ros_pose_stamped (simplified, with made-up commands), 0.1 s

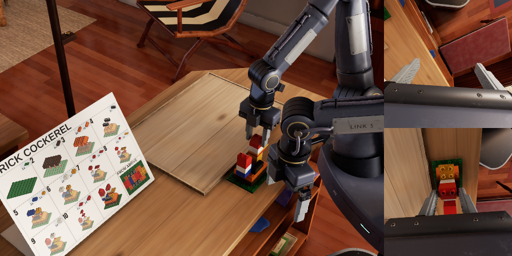R 325 -287 139, 0 0 -100, -50 87 0, 42. L 444 41 268, 0 0 -100, 0 100 0, 110. Base. Camera 929 653 1084, -30 -71 -64, -92 38 1
right_pose: {position: {x: 0.3249, y: -0.2873, z: 0.1390}, orientation: {x: -0.259, y: 0.966, z: 0.002, w: 0.000}}
right_gripper: {position: 0.0417}
left_pose: {position: {x: 0.4438, y: 0.0410, z: 0.2679}, orientation: {x: 0.000, y: -1.000, z: -0.001, w: 0.001}}
left_gripper: {position: 0.1100}
base: {forward: 0.0000, left: 0.0000, turn_left: 0.000}

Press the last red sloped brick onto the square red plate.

right_pose: {position: {x: 0.3250, y: -0.2874, z: 0.1401}, orientation: {x: -0.259, y: 0.966, z: 0.002, w: 0.001}}
right_gripper: {position: 0.0432}
left_pose: {position: {x: 0.4439, y: 0.0410, z: 0.2677}, orientation: {x: 0.000, y: -1.000, z: 0.000, w: 0.000}}
